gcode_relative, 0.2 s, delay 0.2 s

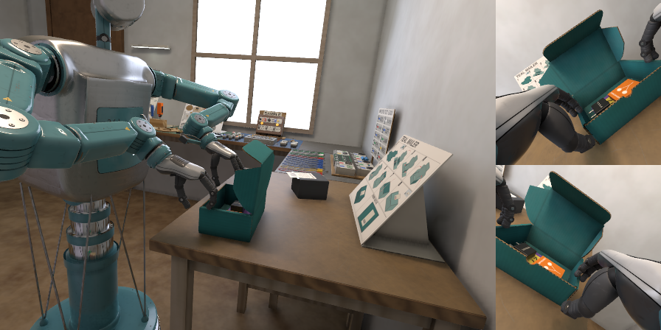R 455 -109 879, 23 17 -96, 97 -1 23, 52, tips 15 13 124, 22 80 125, 4 80 124. L 454 100 879, 22 -17 -96, -97 0 -22, 50, tips 15 -15 124, 21 -78 125, 4 -81 126. Base. Camera 746 -730 1152, -26 94 -23, 96 28 8

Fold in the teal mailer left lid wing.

T1 G91 G1 X0.0 Y0.0 Z0.0 A0.0 B0.0 C0.0 S52.5
T2 G91 G1 X19.1 Y29.2 Z15.0 A-10.1 B1.8 C-0.6 S17.2
T2 M100 (thumb) 0.7 -7.2 -1.6
T2 M100 (index) 0.0 6.0 -1.1
T2 M100 (middle) 0.0 4.5 -0.9
